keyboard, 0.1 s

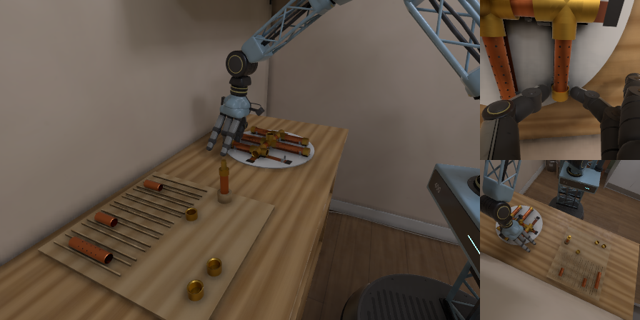R -23 403 917, -11 99 1, -52 -5 -85, 32, tips 0 -28 176, 30 107 171, 0 27 178, -30 105 172. Base. Camera 437, 0 47 88, 100 -1 0

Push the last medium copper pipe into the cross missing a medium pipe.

> a5 r9 s10 q2 z17 thumb 0 -4 0 index 0 3 -3 middle 0 4 0 ring 0 -2 1
